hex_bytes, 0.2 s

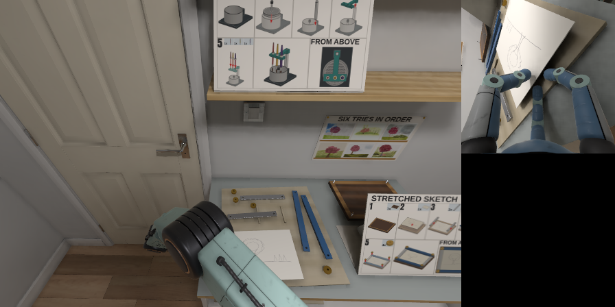R -23 744 328, 85 53 4, -53 85 -1, 24, tips 0 -21 146, 17 9 146, -18 9 146. Base. Camera 771, 0 63 78, 100 0 0

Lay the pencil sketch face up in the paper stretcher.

7F67DA849800800800D14800800800800800800800800800800800800
